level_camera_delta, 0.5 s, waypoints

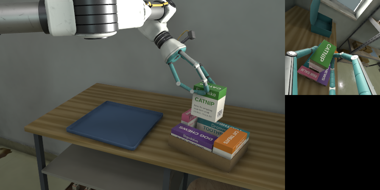R 211 299 787, 61 62 -49, -62 0 -78, 38, tips 0 -63 199, 6 3 198, -6 3 199. Base. Camera 510, 1 38 93, 100 -4 0

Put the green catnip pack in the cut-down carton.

R498550501500500501485t500515500i495488496m504490497 B500500500
